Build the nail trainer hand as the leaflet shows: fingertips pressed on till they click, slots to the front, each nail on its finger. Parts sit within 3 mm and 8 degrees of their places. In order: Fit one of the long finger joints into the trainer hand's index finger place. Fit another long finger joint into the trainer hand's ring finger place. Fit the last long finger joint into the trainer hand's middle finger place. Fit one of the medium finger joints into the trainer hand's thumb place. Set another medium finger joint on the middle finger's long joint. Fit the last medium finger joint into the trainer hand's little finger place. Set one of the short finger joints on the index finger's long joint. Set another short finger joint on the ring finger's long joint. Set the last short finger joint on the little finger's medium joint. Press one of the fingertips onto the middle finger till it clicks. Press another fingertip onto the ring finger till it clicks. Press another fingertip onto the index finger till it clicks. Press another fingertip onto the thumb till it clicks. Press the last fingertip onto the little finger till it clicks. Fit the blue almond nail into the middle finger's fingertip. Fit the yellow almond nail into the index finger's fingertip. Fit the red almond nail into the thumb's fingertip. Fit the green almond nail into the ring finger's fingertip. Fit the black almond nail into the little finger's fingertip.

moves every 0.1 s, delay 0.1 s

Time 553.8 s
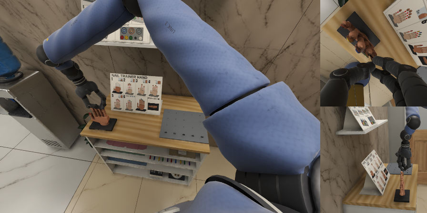C543 R405632392522597503578480560000t500493675i515507677m485505677e485500372 E474543

hold
hold
hold
hold
R500502499
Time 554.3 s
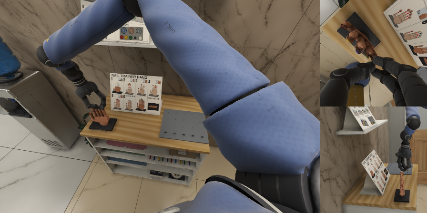C543 R405632391522598504578480560000t500493675i515507677m485505677e485500371 E474543

R500505499501500499500t500505498
R500505498
R499504498i500495498
R500503498501499500500
R500503498
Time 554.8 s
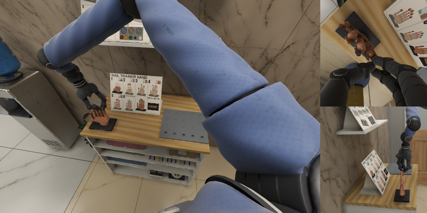C543 R405634391523597505578479560000t500493675i515507677m485505677e484501371 E474543

R500501498500499500500
hold
hold
Rt500503499i500498499m500498499
Rt500501500i500500501m500499500
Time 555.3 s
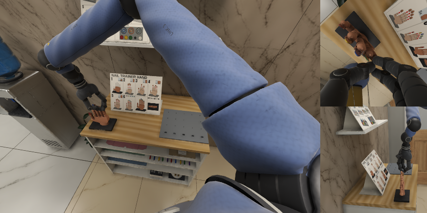C543 R405635392522597506577479560000t500492676i515507677m485505677e484502371 E474543

Rt500498500i500502500m500502500
Rt500497500i500503500m500503500
Rt500496500i500504500m500504500
Rt500494500i500507501m500508500
Rt500494501i500509502
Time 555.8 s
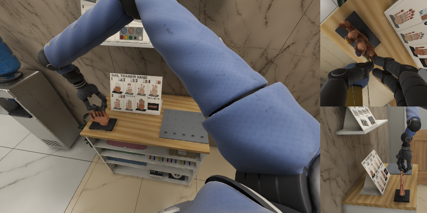C543 R405635391522597505577479561000t500487676i515509676m485510677e484502371 E474543

Ri500510502
Ri500505502m500503501
Ri500500501
Ri500498500
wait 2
R500492499
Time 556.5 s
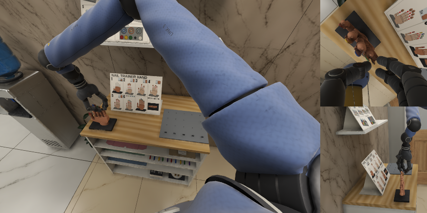C543 R405635391522597505577479561010t500483677i515516678m485515678e484502371 E474543

R500484498t500496500i500503500m500504500
R502477491t500488500i500511500m500512500
R506474482t500480500i500519500m500520500
R511474471t500475500i500525500m500525500
R514477461t500480500i500521500m500521500
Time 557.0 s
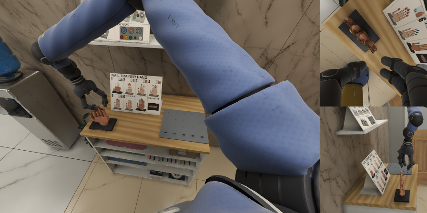C543 R408624384522597506577479561047t500464677i515534679m485534678e489494370 E474543

R516479457
R516481456e510477492
R515485459e506472487
R513491463e504481491
R509499472
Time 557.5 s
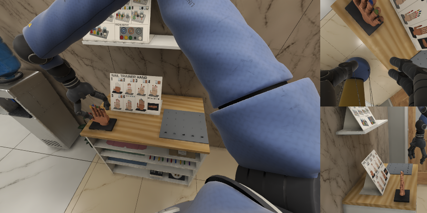C543 R416617364522597506577479561071t500453677i515546678m485546678e495481367 E474543

R506506483
R503506493
hold
R499498498
hold
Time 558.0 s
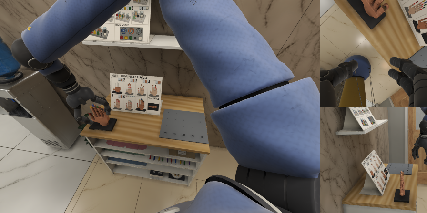C543 R418618359523597505577479561071t500452677i515546678m485546678e495482367 E474543

hold
hold
hold
hold
hold
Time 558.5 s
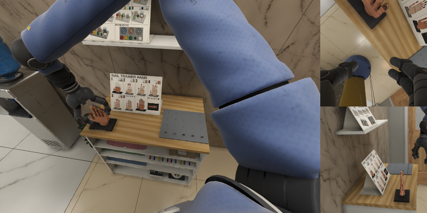C543 R418618359523597505577479561071t500452677i515546678m485546678e495482367 E474543

hold
hold
hold
hold
hold
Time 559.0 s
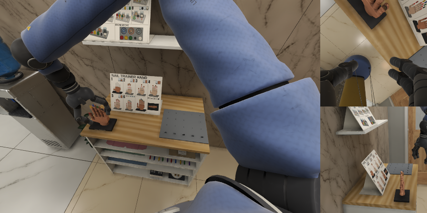C543 R418618359523597505577479561071t500452677i515546678m485546678e495482367 E474543

done
